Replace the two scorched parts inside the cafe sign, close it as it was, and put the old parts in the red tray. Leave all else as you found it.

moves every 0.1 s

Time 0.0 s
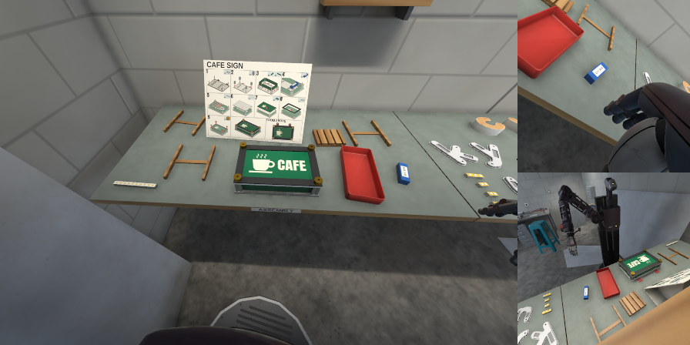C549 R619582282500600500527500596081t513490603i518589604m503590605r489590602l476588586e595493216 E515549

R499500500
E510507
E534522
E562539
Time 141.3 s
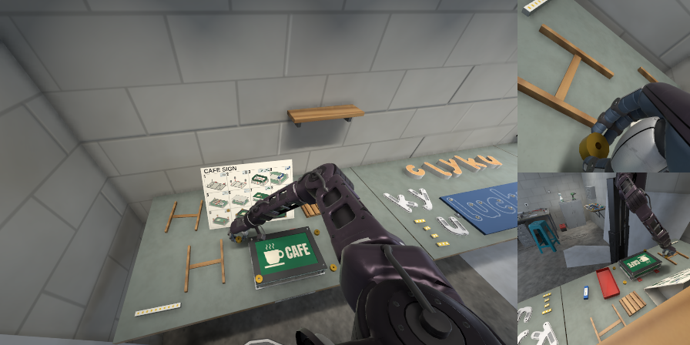C542 R483673339500600499400500509019t512526604i520558605m506557605r491536547l482535543e544578322 E472542

R490541497501524500500i499493498
R492537498501519500500
R495528498501511500500
R497519498501505500500
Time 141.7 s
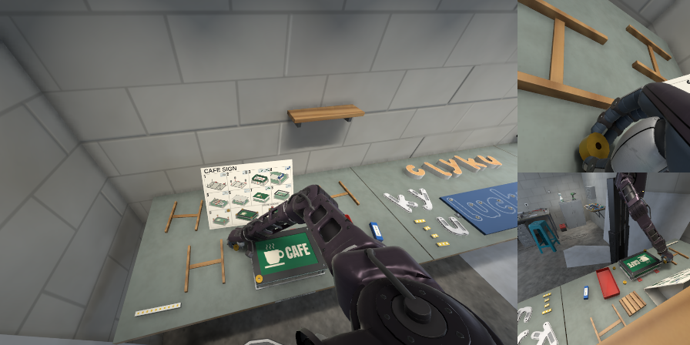C542 R480688338500600499407500536019t512526604i520558605m505557605r491536547l482535543e538591316 E472542

R499510499t502511497i499494498m500495498
R499505499t501507498i499496499m500497499
R500502499t500502500i500499500m500499500
Rt500499500i500501500m500501500
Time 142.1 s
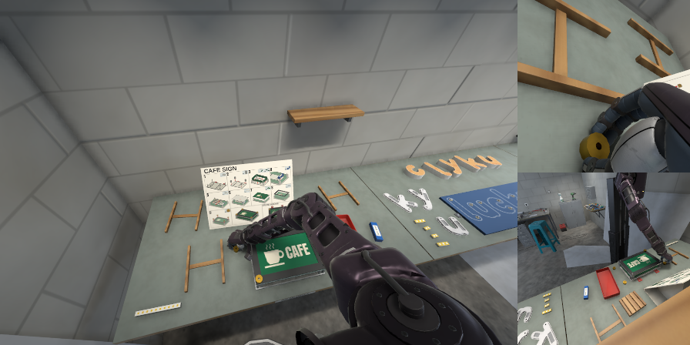C542 R479691338500600500407500538020t512525604i520558605m505557605r491536547l482535543e537594315 E472542

Rt500497500i500503500m500504500
Rt500496500i500505500m500505500
Rt500491500i500507500m500507500r500500503l500498502
R499500499i500503500m500503500r500499503l500499502
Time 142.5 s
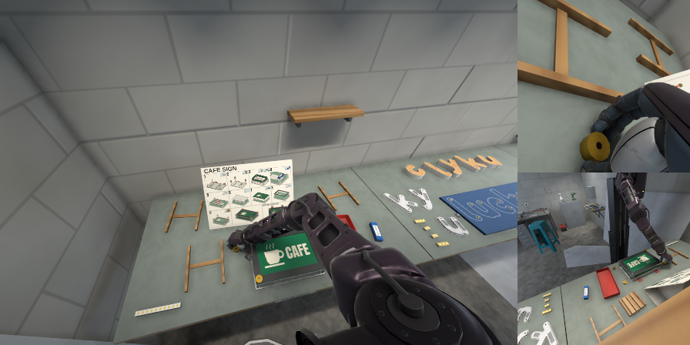C542 R479691338500600500407500538030t512521604i520563605m505562605r491536548l482535543e537594314 E472542

Rr500498506l500498505
Rr500500503l500499503
Rr500500503l500500501
Rr500500502l500500501
hold
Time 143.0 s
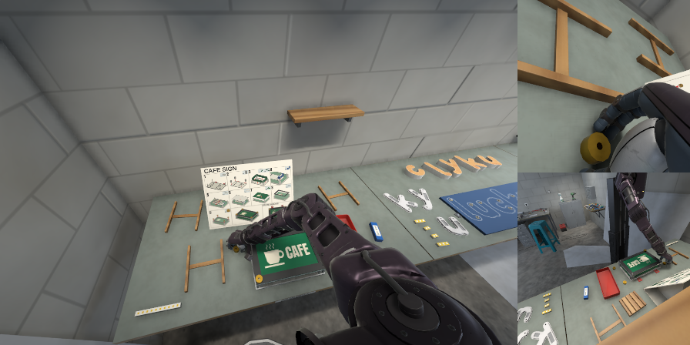C542 R479692338500600500407500538036t512515604i520564605m505564605r492534554l481533547e537594314 E472542

Rr500500502
Rl501500501
Rr500500501l501500501
R500499499l500500501
Rl500500501
Rl500500501
R500499499
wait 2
R500497499
R500493499
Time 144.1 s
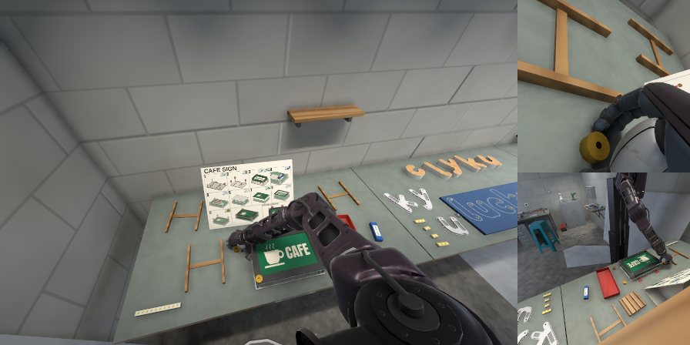C542 R480691338500600500407500538036t512515604i520564605m505564605r492534555l482533550e538594315 E472542

R499487499
R499479499t500498500i500502500m500502500
R500467498
R503459494500499499500
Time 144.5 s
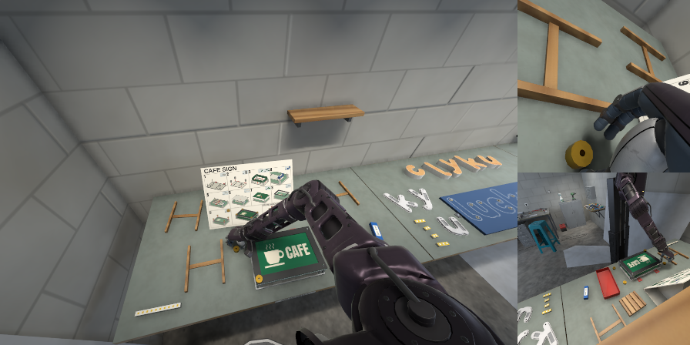C542 R480684338499600500407499538038t512514604i520565605m505564605r492534555l482533550e539585320 E472542

R512462482500495499500
R521472469500491500500
R529485456499488500500
R534495448499486500500
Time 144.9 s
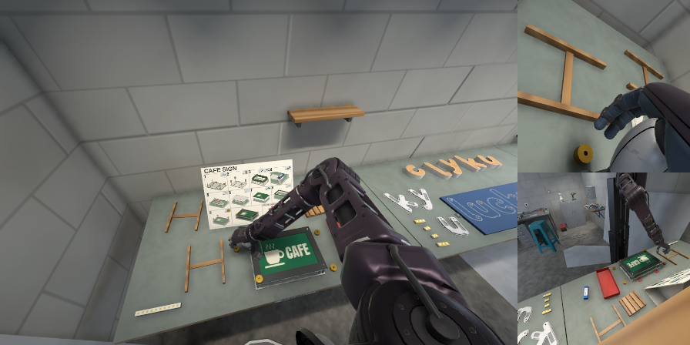C542 R488670327500600500404500527040t512513604i520566605m505566605r492534555l482533550e549572323 E472542

R536500445500485500500e542506488
R534500448500485500500e541508485
R525500461500488500500e531506487
R516500473499492500500
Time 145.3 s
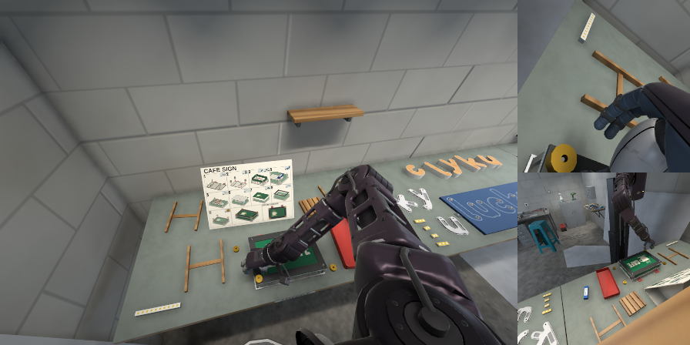C542 R500670308500600501400500509040t512513604i520566605m505566605r492534555l482533550e565575318 E472542

R508500486
hold
hold
hold
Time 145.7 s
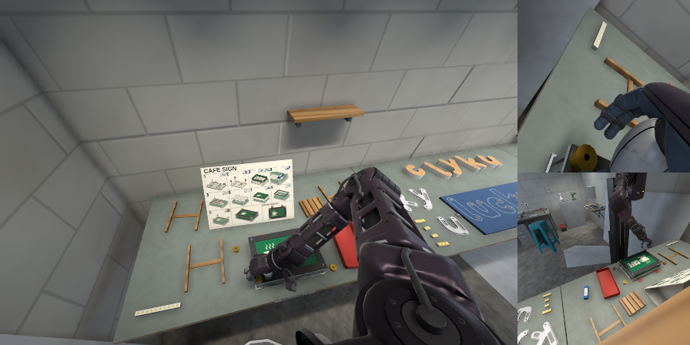C542 R503670303500600500400500504040t512513604i520566605m505566605r492534555l482533550e567575317 E472542

hold
R499506500t501505500i500495500m500495500
R499511500
R499514499t500505500i500495500m500495500
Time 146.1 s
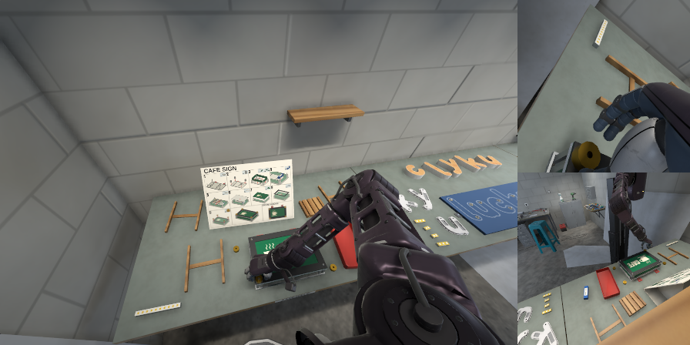C542 R503672303500600500400500504034t513516604i520562605m505562605r492534555l482533550e567577316 E472542

R499513499t500504500i500495500m500495500
R499508499t500504500i500495500m500495500
Ri500495500m500495500
Rt500504500i500495500m500495500
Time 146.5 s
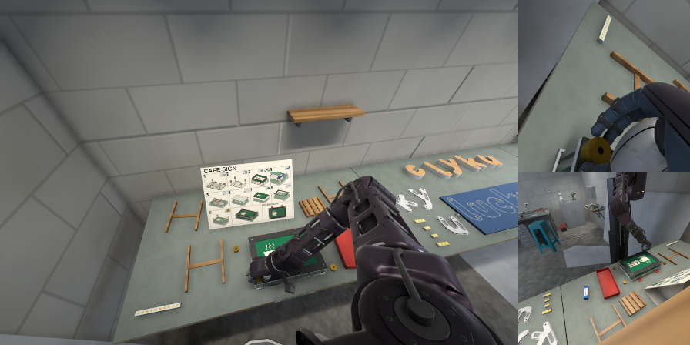C542 R503676303500600500400500504025t513520604i520557605m505557605r492534555l482533550e566580315 E472542

Rt500504500i500495500m500501500
R500499500500496500500t500499500i500495500m500501500
R499499500500477500500t500501500i499500500m500498500
R499500499501456500500t500506499i499497499m500495499
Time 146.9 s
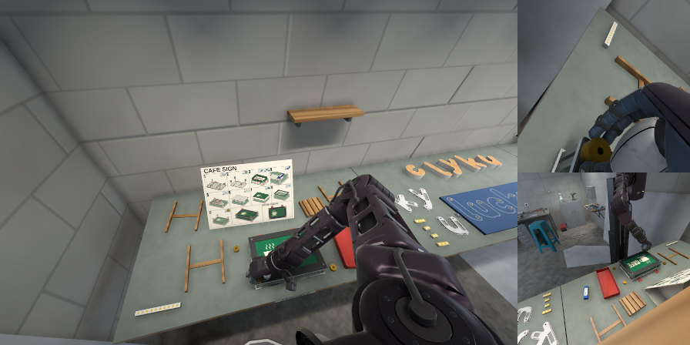C542 R503676304500600500400500491022t513521605i520554606m505557606r492534555l482533550e564579317 E472542

R499500500501446500500t501511497i499495498m500493498r500500497l500500498
R499499500500443500500t500514496i499494498m500493497l501500498e466495512
R499499500500443499500t499515496e473506505
R499499500500442499500t498515496r500500498l501501498e476514500
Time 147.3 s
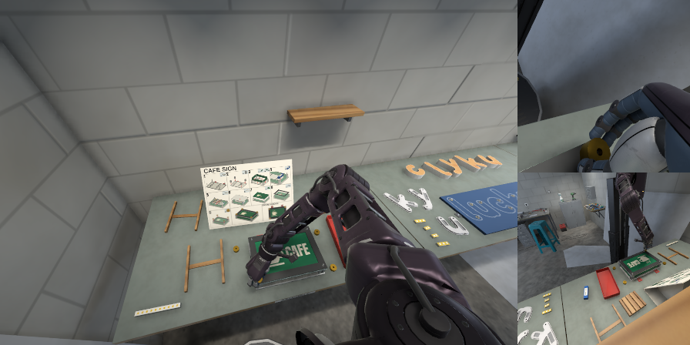C542 R503676303499600500438499422019t515522604i520552605m505554605r492534553l482533548e552577321 E472542

R499499500500443499500r500500498
R498499499500443500500t497514496r500500498l500500498e466511500
R497499499500444500500m499493498r500500498l500500498
R498499498500443500500e465508498
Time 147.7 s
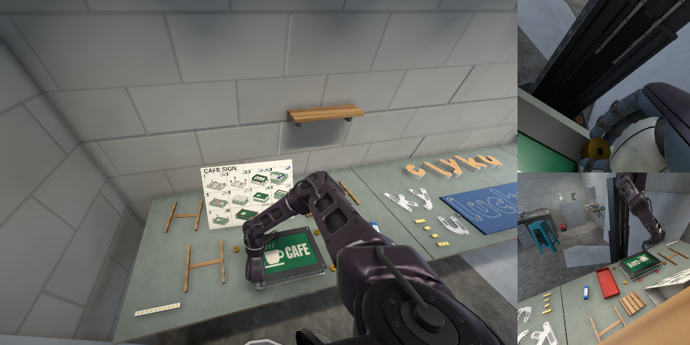C542 R504676303500600500515500401018t515523604i520553605m505555605r492534550l482534546e539582321 E472542

R497499498501442500500i499494498r500500498l500500498
R497499497501443500500
R497499497500444500500t496514495r500501498l500501498
R498499497500443499500
